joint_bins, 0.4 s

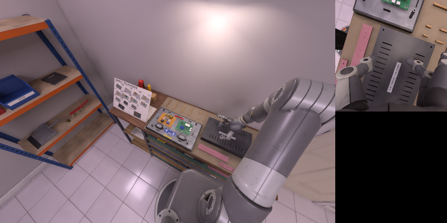R joints 3 40 -7 106 20 58 -67, 559 22 979, -10 38 -92, 97 26 1, 81, tips 0 -53 176, 30 125 157, 0 51 178, -30 125 157. Torso joints 881. Base. Head 28 52. Camera 6 192 1744, 54 29 -79, 47 -88 0

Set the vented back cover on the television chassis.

158 149 128 106 150 141 128 137 128 128 128 128 128 128 128 128 128 128 128 128 128 128 128 128 128 128
